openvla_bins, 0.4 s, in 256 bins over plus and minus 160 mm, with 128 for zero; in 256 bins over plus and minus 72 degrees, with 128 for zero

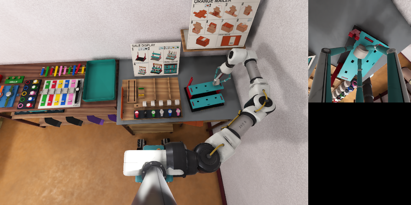R 502 -176 1124, -1 39 92, 20 90 -38, 48, tips 0 -30 200, 26 15 199, -26 15 199. Base. Camera 1154, -1 -36 -93

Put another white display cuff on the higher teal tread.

126 120 107 128 128 128 76 128 125 128 129 130 128 126 129 128 128 128 128
